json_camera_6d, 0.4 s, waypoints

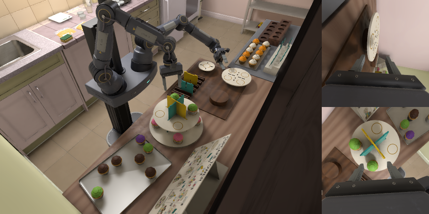R 62 -110 1103, 11 84 53, -97 21 -13, 69. L 465 -306 1501, 22 83 -50, 0 -52 -86, 61. Base. Camera 988, -4 -68 -73
{"right": {"position": [0.062, -0.110, 1.103], "rotation": [0.216, 0.496, -0.841, -0.970, 0.206, -0.127], "gripper": 0.069}, "left": {"position": [0.465, -0.306, 1.501], "rotation": [0.974, -0.191, 0.118, 0.002, -0.517, -0.856], "gripper": 0.061}, "base": [0.000, 0.000, 0.000]}

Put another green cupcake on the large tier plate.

{"right": {"position": [-0.013, -0.005, 1.023], "rotation": [0.129, 0.547, -0.827, -0.989, 0.136, -0.064], "gripper": 0.069}, "left": {"position": [0.465, -0.306, 1.501], "rotation": [0.974, -0.191, 0.119, 0.003, -0.516, -0.856], "gripper": 0.061}, "base": [0.000, 0.000, 0.000]}
